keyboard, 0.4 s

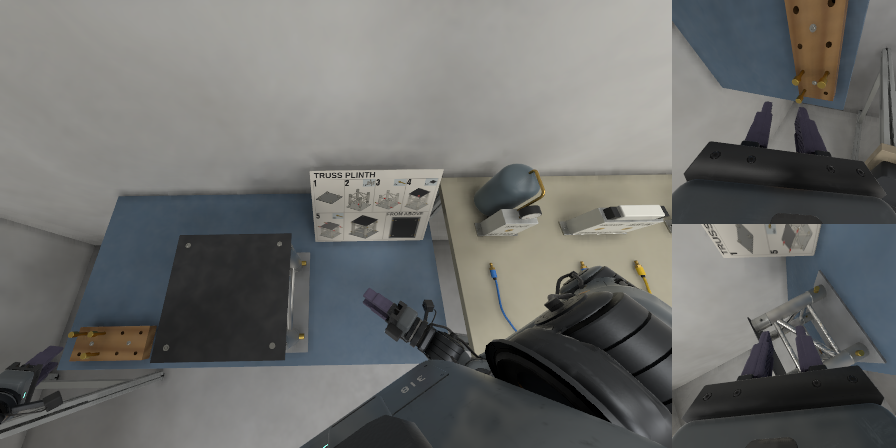R 90 668 45, -76 27 59, 7 94 -34, 34. L -724 681 -102, -31 81 50, -37 38 -85, 34. Base. Camera 1631, 0 93 36, 100 0 0

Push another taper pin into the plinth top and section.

L> a56 f27 w20 k4 j15
